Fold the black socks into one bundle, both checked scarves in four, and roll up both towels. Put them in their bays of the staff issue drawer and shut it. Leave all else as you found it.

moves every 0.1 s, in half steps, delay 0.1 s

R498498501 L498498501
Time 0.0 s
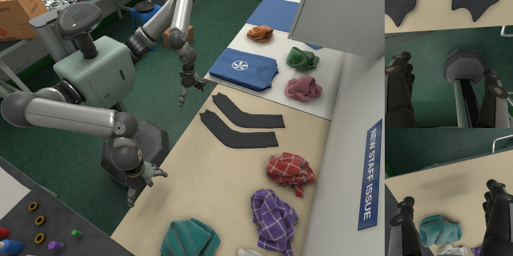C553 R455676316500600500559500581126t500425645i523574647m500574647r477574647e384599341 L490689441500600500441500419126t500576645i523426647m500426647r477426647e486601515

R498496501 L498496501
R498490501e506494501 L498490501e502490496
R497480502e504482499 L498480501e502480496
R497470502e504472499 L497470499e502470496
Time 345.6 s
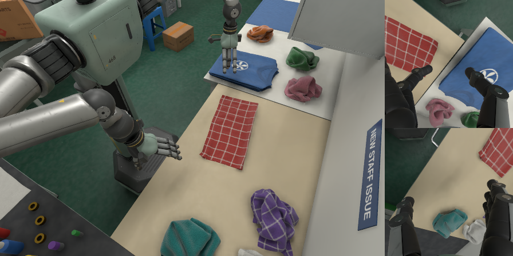C553 R463658336525597507592474528126t500425645i523575647m500573647r477574647e382577294 L533656467500600491497509600060t500539645i523397629m500462646r477397629e504574540

B438500500
B434500500
B435500501
B434501501
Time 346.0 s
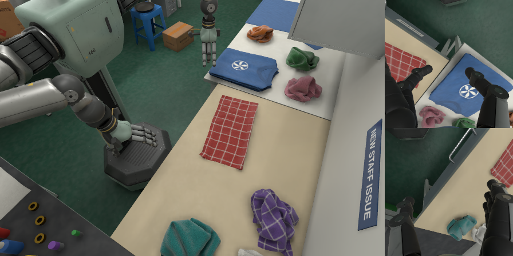C553 R440658349525597507592474528126t500425645i523575647m500573647r477574647e359577307 L510656480500600491497509600060t500539645i523397629m500462646r477397629e481574553

B437501500
B441501500
B448500501
B455500501
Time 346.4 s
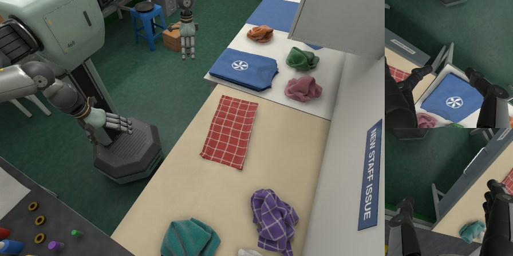C553 R415658362525597507592474528126t500424645i523575647m500573647r477574647e335577320 L485656493500600491497509600060t500539645i523397629m500462646r477397629e457574566

B463500500
B474500500
B484500500
hold
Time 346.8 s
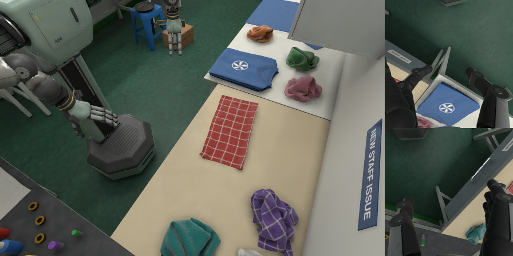C553 R401658370525597507592474528126t500424645i523574647m500573647r477574647e321577328 L470656501500600491496509600060t500539645i523397629m500462646r477397629e442574573

hold
R502504499500504496500t500501500i500499500r500499500 B500500500
R499506503500508491500t500505500i500495500m500496500r500496500
R494508505501508488500t500508500i500492500m500493500r500493500
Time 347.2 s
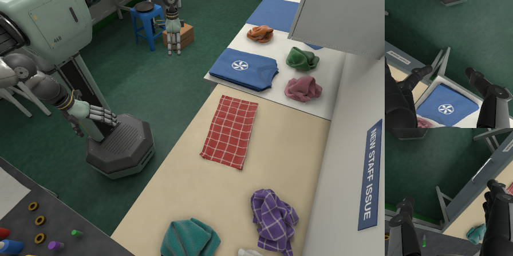C553 R401659370526596507592473527126t500425645i523574647m500573647r477574647e319577329 L470657501500600491496509600060t500539645i523397629m500462646r477397629e441574574

R496510505501508488500t500510500i500490500m500490500r500491500
R505514504501508488500t500511500i500490500m500490500r500490500
R511518503502508490500t500509500i500490500m500489500r500490500
R512520505502508490500t500507500i500490500m500489500r500490500
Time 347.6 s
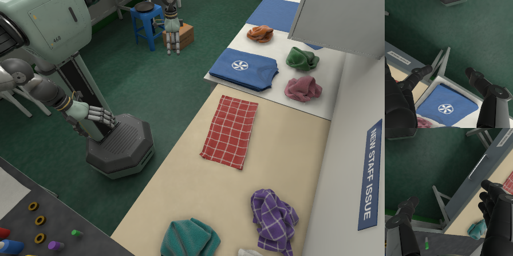C553 R401661371534594505591465521110t500435645i523563647m500563647r477563647e315581328 L469656502500600491496509600060t500539645i523397629m500462646r477397629e440574574

R510518506501508488500t500506500i500489500m500489500r500490500
R508520507501508488500t500506500i500489500m500489500r500490500
R512522505501508488500t500507499i500489499m500489499r500490499
R514522506501508488500t500507499i500489499m500489499r500490499
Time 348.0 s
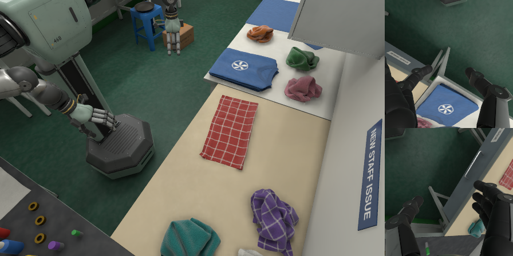C553 R404666373542591504589458515089t500443646i523550647m500550647r477551647e314584328 L469656502500600491496509600060t500539645i523397629m500462646r477397629e440574574

R517524507501508488500t500508500i500489500m500489500r500489500
R518526509502508490500t500509500i500489500m500489500r500489500
R518528509502508490500t500510500i500488500m500488500r500488500
R521530509501508488500t500510500i500495500m500495500r500489500
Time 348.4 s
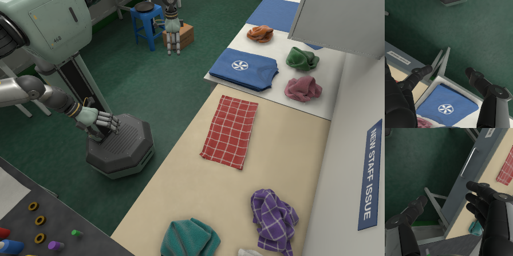C553 R408672374549587502587451509068t500451645i523537647m500537647r477539647e316587328 L469656502500600491496509600060t500539645i523397629m500462646r477397629e440574574

R521528509501508488500t500510500i500495500m500495500r500495500
R523530509501508488500t500510500i500497500m500497500r500496500
R523532509501508488500t500511500i500497500
R523532509501508488500t500503500i500498500m500498500r500497500e522520500
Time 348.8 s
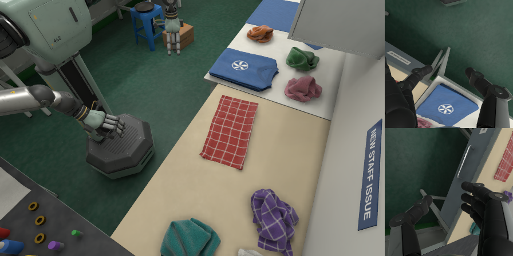C553 R413678376556583499583444504050t500462645i523530646m500529646r477530647e320592328 L469656502500600491496509600060t500539645i523397629m500462646r477397629e440574574

R525532509501508488500t500510498i500493499m500494499r500493499
R528532510501508488500t500502500i500499500m500499500r500499500
R528536510501508488500t500504499i500499500m500499500r500499500
R528536510501508488500t500500501i500503500m500503500r500503500
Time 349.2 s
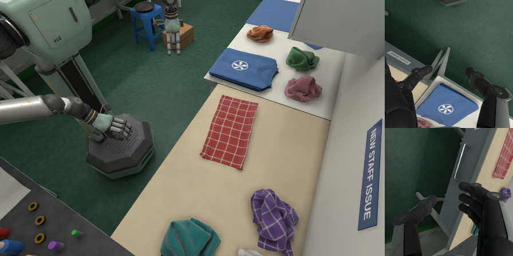C553 R420686378562578496578438498038t500470645i523525646m500525646r477525646e325597328 L469656502500600491496509600060t500539645i523397629m500462646r477397629e440574574

R528534510502508490500i500502500m500502500r500502500
R528536510502508490500
R528538510501508488500
R532540510498514483500e542548516
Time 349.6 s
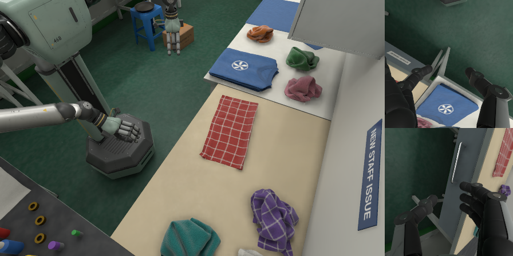C553 R427694380568573492573432493040t500470645i523528646m500528646r477527646e332605329 L469656502500600491496509600060t500539645i523397629m500462646r477397629e440574574

R538542512495520478500e559560526
R545546513492522477500
R551550512492522477500e574582552
R557556511492524477500e573592566
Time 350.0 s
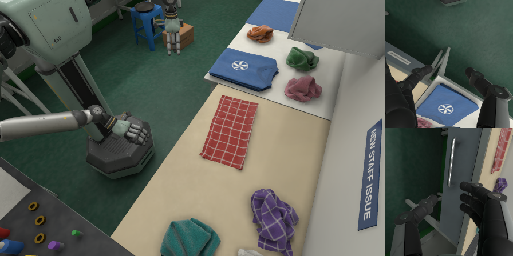C553 R435703382576563481561422486040t500470645i523528646m500528646r477528646e343617335 L469656502500600491496509600060t500539645i523397629m500462646r477397629e440574574

R560560512492524477500
R565560511492524477500
R562554511493522479500
R539532509495514487500
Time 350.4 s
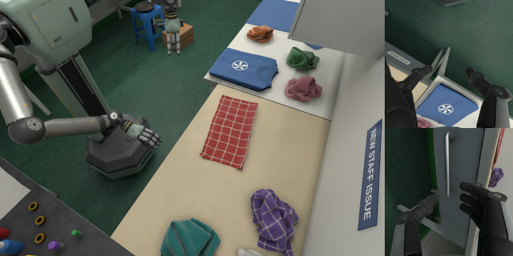C553 R449715383580548464545412481040t500470645i523528646m500528646r477528646e359636351 L469656502500600491496509600060t500539645i523397629m500462646r477397629e440574574

hold
R500498500499500498500
hold
R501498497
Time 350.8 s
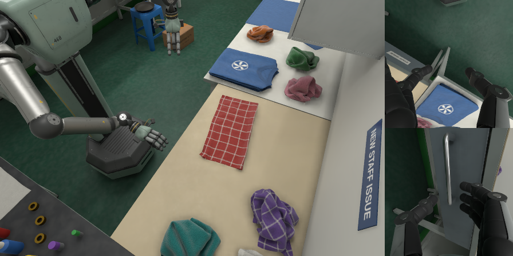C553 R454719385580543459538410481040t500470645i523528646m500528646r477528646e364641359 L469656502500600491496509600060t500539645i523397629m500462646r477397629e440574574

R511504492
R522510486
R526512484
R526512484e504506507
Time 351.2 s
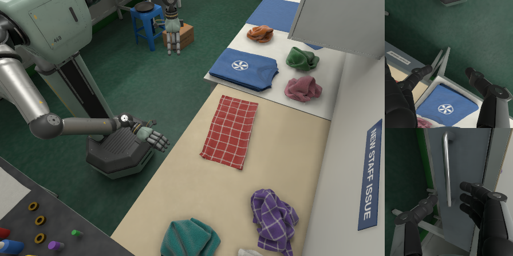C553 R457721383580543459538410481040t500470645i523528646m500528646r477528646e363642359 L470656502500600491496509600060t500539645i523397629m500462646r477397629e440574574

R526512484e506504508
R528510485
R526512484
R524512485
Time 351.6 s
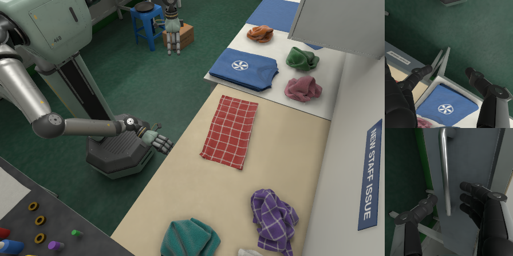C553 R463724380581543459538410481040t500470645i523528646m500528646r477528646e364643361 L470656502500600491496509600060t500539645i523397629m500462646r477397629e440574574

R513506491
hold
R497498499
hold
hold
